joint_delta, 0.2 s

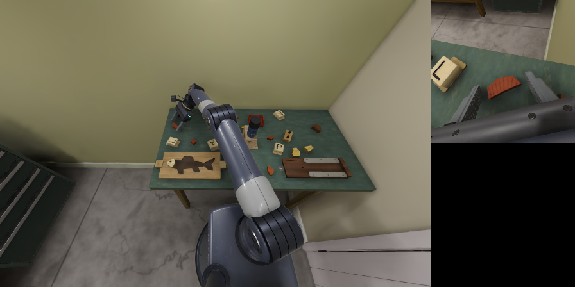R joints -21 83 20 -139 -86 -104, 624 378 21, -32 59 -75, 87 49 1, 76. Torso joints 517. Base. Camera 15 154 673, 58 -1 -81, -1 -100 0

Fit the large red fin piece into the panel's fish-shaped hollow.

R500497507501506502467
